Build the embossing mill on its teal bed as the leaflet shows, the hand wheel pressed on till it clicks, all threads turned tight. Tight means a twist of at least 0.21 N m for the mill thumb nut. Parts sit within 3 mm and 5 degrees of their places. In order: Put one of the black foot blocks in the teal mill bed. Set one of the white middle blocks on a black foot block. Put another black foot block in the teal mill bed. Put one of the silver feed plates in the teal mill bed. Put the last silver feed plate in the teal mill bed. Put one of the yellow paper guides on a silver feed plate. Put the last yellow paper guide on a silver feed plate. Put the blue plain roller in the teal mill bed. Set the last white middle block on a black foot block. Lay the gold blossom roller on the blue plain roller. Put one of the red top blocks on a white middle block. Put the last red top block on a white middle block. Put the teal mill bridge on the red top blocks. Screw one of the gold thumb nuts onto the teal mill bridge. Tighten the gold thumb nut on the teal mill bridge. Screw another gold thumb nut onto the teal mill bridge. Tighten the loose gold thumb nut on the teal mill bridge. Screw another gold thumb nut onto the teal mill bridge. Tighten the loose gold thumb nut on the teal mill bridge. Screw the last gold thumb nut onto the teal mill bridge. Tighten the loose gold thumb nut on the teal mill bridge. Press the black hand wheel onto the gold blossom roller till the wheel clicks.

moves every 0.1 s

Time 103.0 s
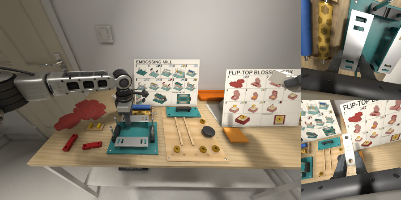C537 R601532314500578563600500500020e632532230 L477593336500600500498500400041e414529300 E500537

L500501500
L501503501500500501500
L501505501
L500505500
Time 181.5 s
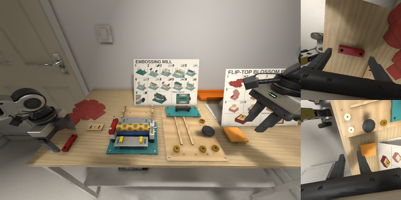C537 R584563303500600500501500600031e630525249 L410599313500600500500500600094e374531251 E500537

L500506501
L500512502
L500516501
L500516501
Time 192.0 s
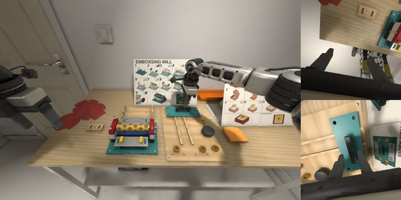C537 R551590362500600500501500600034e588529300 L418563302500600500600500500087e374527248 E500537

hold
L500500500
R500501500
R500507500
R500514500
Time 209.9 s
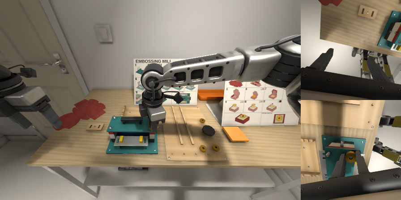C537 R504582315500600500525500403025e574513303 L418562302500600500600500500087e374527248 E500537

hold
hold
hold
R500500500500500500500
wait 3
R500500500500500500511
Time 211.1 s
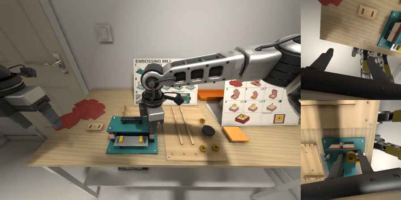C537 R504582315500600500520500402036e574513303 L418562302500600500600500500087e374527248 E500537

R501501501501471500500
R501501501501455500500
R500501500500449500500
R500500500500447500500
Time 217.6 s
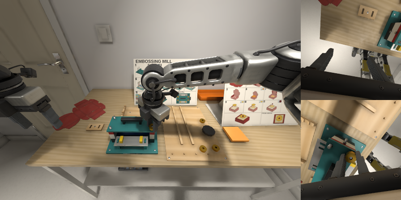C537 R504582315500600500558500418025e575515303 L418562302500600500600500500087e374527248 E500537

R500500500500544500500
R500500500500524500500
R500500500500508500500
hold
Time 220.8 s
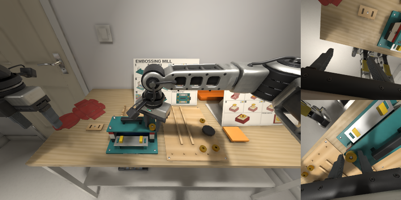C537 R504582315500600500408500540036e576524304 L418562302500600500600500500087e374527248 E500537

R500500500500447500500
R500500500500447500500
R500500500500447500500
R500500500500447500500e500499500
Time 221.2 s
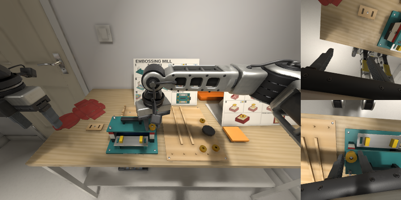C537 R504582315500600500407500463036e576526304 L418562302500600500600500500087e374527248 E500537

R500500500500447500500
R500500500501456500500
R500500500500476500500
R500500500
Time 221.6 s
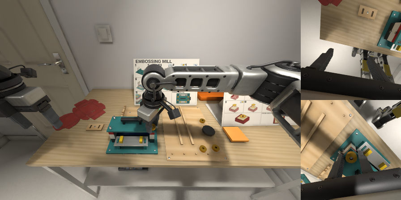C537 R504582315500600500444500417036e576526304 L418562302500600500600500500087e374527248 E500537

R500500500500499500500
hold
R500500500500500500464
hold
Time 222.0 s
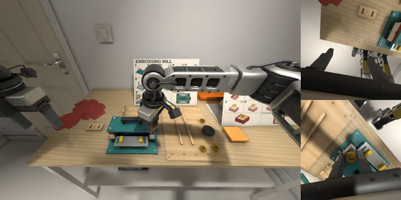C537 R504582315500600500445499416025e576526304 L418562302500600500600500500087e374527248 E500537

hold
hold
R500500501500509500500
R500500501500529500500
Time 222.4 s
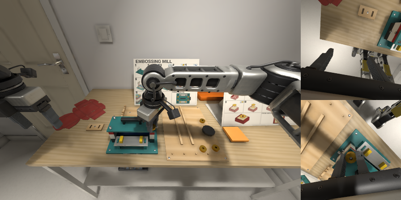C537 R504582315500600500437499422025e576526304 L418562302500600500600500500087e374527248 E500537

R500500501500545500500
R500500501500552500500
R500500501500554500500
R501500501500554500500
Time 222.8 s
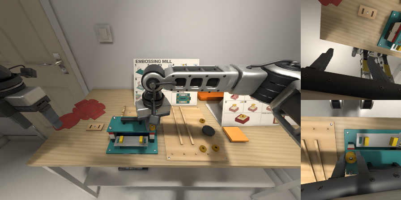C537 R504583315500600500401500487025e576526304 L418562302500600500600500500087e374527248 E500537

R501500501500554500500e501493499
R501500501500554500500
R501500501500554500500
R501500501500553500500
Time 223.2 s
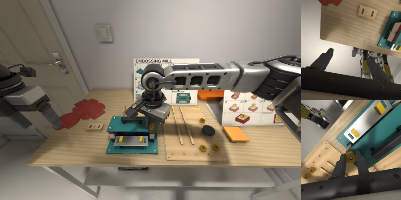C537 R504582315500600500420500561025e575523304 L418562302500600500600500500087e374527248 E500537

R501500501500553500500
R502500501499554500500
R502500501500554500500
R502500501500554500500
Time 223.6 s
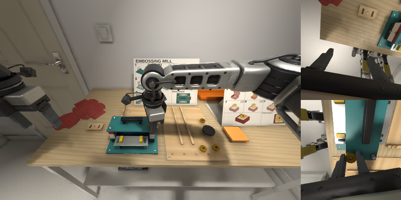C537 R504582315500600500486500599025e575522304 L418562302500600500600500500087e374527248 E500537

R502500501500549500500
R502500501500535500500
R502500500500523500500e501494499
R502500500500519500500
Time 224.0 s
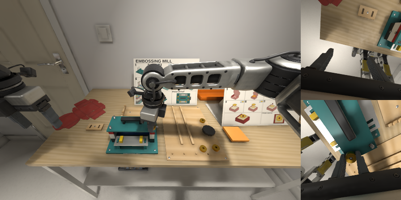C537 R504582315499600500533500594025e575521304 L418562302500600500600500500087e374527248 E500537

R502500500500519500500
R502500500500518500500
R502500500500523500500
R502500500499537500500
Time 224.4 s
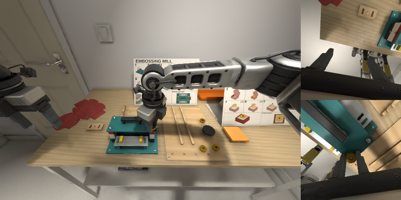C537 R504582315499600500562500579025e575520304 L418562302500600500600500500087e374527248 E500537

R502500500499549500500
R502500500499553500500
R501500500499553500500
R501500500499554500500
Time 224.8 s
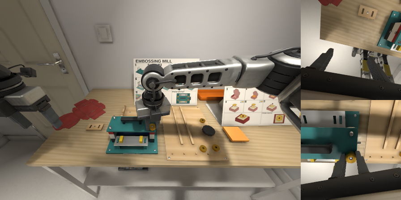C537 R504582315500600500599500513025e575519304 L418562302500600500600500500087e374527248 E500537

R501500500499554500500
R501500500499553500500e499493499
R501500500499553500500
R501500500500553500500
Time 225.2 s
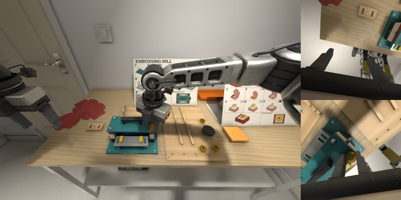C537 R504583315500600500579500439025e575517303 L418562302500600500600500500087e374527248 E500537

R501500500500553500500
R500500500500553500500
R500500500500545500500
R500500500500524500500
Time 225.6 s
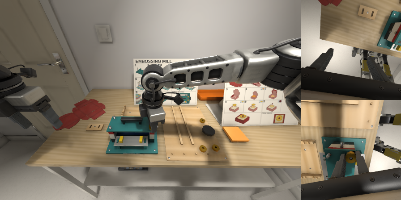C537 R504583315500600500522500402025e574515303 L418562302500600500600500500087e374527248 E500537

R500500500500507500500
hold
hold
R500500500500500500511
hold
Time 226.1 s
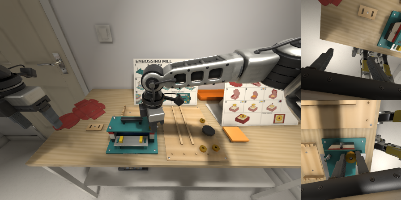C537 R504583315500600500520500402030e574514303 L418562302500600500600500500087e374527248 E500537

hold
hold
R500500500500492500500
R500500500500472500500
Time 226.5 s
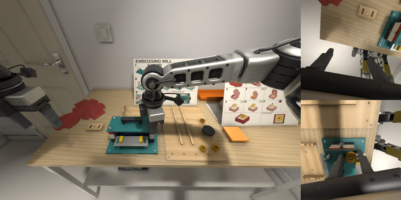C537 R504583315500600500524500403036e574514303 L418562302500600500600500500087e374527248 E500537

R500500500500455500500
R500500500500448500500e502502500
R500501500500447500500
R500500500500447500500
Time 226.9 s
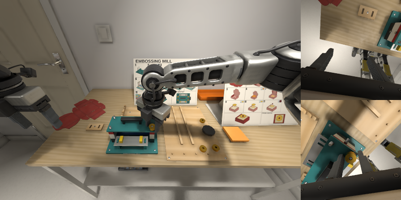C537 R504583315500600500582500443036e575516303 L418562302500600500600500500087e374527248 E500537

R500500500500447500500
R500500501500447500500
R500500500500447500500
R500500500500447500500
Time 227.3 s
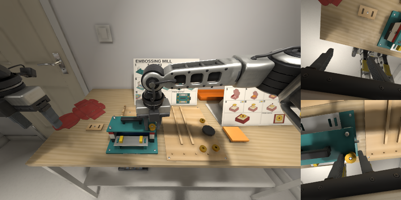C537 R504583315500600500598500518036e575519304 L418562302500600500600500500087e374527248 E500537

R500500500501447500500
R500500500501448500500
R500500500500448500500
R500500500500447500500
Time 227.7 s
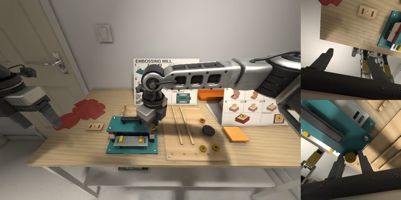C537 R504583315500600500557500582036e575521304 L418562302500600500600500500087e374527248 E500537

R500500500500447500500e500500500
R500500500500447500500
R500500500500447500500
R500500500500447500500
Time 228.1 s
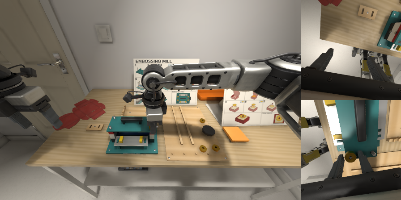C537 R504583315500600500482500598036e576522304 L418562302500600500600500500087e374527248 E500537

R500500500500447500500
R500500500500447500500
R500500500500448500500
R500500500500448500500
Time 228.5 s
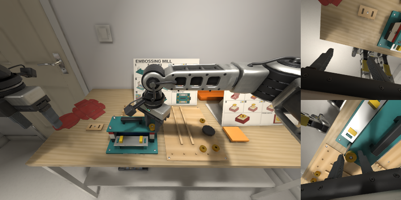C537 R504583315500600500418500557036e576524304 L418562302500600500600500500087e374527248 E500537

R500500500500447500500
R500500500501447500500e500500500
R500500500501455500500
R500500500500475500500
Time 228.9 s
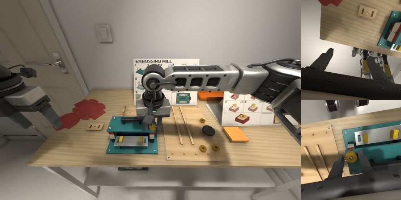C537 R504583315500600500401500486036e576525304 L418562302500600500600500500087e374527248 E500537

hold
hold
hold
R500500500500500500464
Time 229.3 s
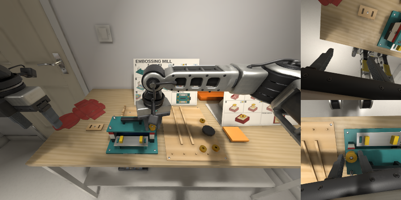C537 R504583315500600500402500480036e576525304 L418562302500600500600500500087e374527248 E500537

hold
hold
hold
R501500500500508499500
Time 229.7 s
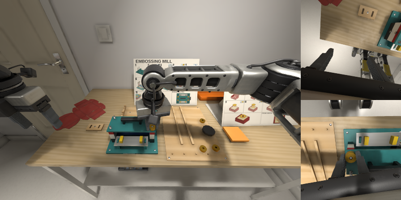C537 R504583315499600500402499481025e576525304 L418562302500600500600500500087e374527248 E500537

R501500500500527499500
R501500500500543499500
R501500500500549500500
R501500500500550500500
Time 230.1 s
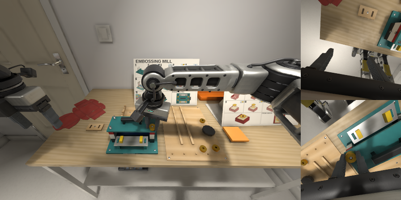C537 R504583315500600500409500541025e576525304 L418562302500600500600500500087e374527248 E500537

R501500500500550500500e498495500
R501500500500550500500
R501500500499550500500
R501500500499550500500
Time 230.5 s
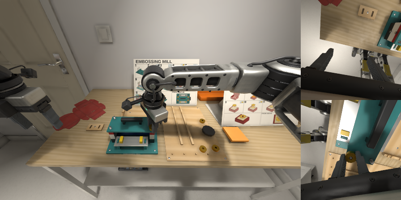C537 R504583315500600500460500592025e576524304 L418563302500600500600500500087e374527248 E500537

R501500500500550500500
R501500500500550500500e500494499
R501500500500551500500
R501500501500551500500
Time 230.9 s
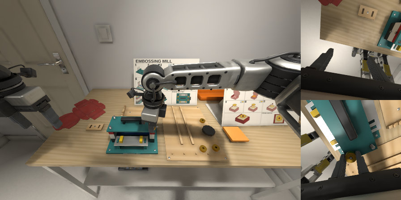C537 R504583315500600500534500594025e575521304 L418562302500600500600500500087e374527248 E500537

R501500501499550500500
R501500501499550500500
R501500501500550500500
R501500501500545500500
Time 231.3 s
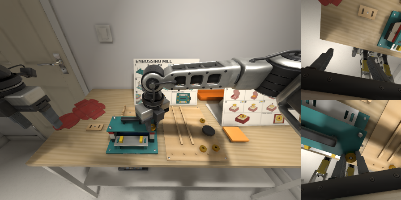C537 R504583315500600500588500548025e575520304 L418562302500600500600500500087e374527248 E500537

R501500501500533500500
R501500501500524500500e501495499
R501500501500520500500
R501500501500519500500
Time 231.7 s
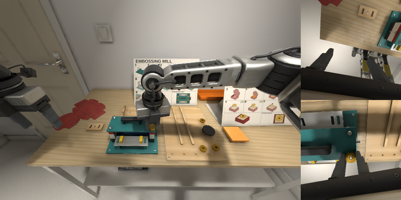C537 R504583315500600500599500514025e575519304 L418562302500600500600500500087e374527248 E500537

R501500501500518500500
R501500501500518500500
R501500501500519500500
R501500501500520500500
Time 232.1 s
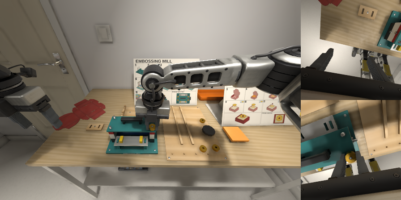C537 R504583315500600500599500488025e575518304 L418562302500600500600500500087e374527248 E500537

R501500501500520500500
R501500501500519500500
R501500501500520500500
R501500500500518500500
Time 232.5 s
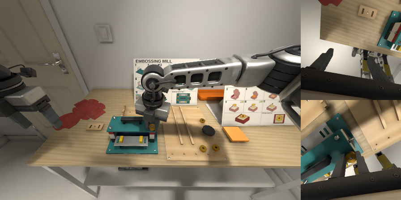C537 R504583315500600500593500462026e575518304 L418562302500600500600500500087e374527248 E500537

hold
hold
R501500500500502500512
hold
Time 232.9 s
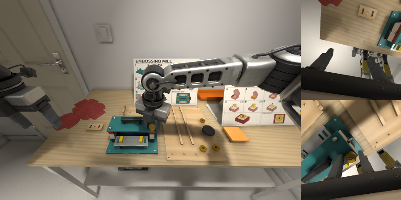C537 R504583315500600500590500457038e575518303 L418562302500600500600500500087e374527248 E500537

hold
R500493500
R500486500
R499487500
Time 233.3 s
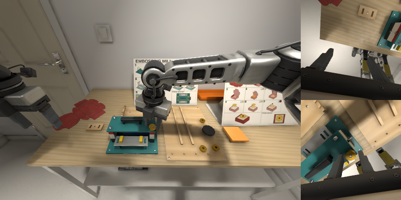C537 R504579315500600501590500456038e575516303 L418562302500600500600500500087e374527248 E500537

hold
hold
hold
R509494499499494500500
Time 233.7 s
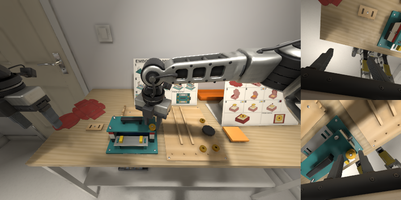C537 R505578315500600500590500457038e575515303 L418562302500600500600500500087e374527248 E500537

R518489497500489500500
R524493496500485500500
R526501495500483500500
R527506495500482500500
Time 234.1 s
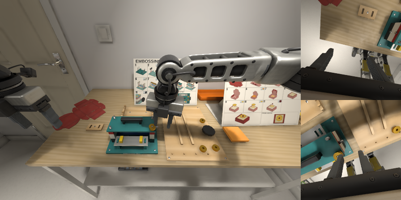C537 R515576313499600500598501479038e584515300 L418562302500600500600500500087e374527248 E500537

R528507495500482500500
R528509495500483499500e523503489
R527510495500483499500
R527511495500482500500
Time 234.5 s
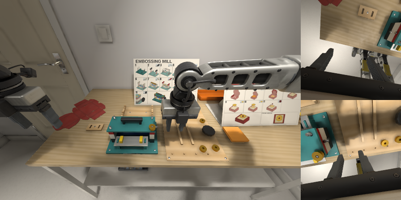C537 R527580311500600500600500506038e595518295 L418562302500600500600500500087e374527248 E500537

R528512495500482500500
R528513495500483500500
R527513495500483500500
R527513495500482499500
